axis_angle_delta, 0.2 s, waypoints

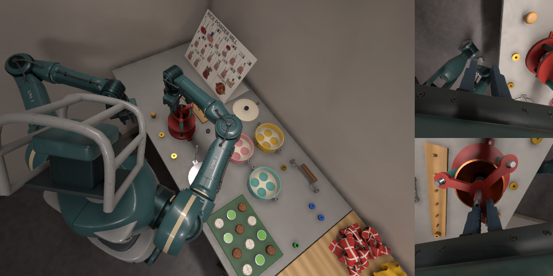R 470 68 174, 0 0 -100, -100 1 0, 11. L 301 202 181, 0 0 -100, 71 -70 0, 25. Base. Camera 9 -249 1020, 42 13 -90, 46 -88 9

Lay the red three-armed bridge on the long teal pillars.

right position: 0.0 0.0 -0.1; rotation: -0.41 0.44 -0.80 0.1; gripper: 2.2
left position: 0.0 0.0 0.0; rotation: 0.02 -0.96 0.29 0.1
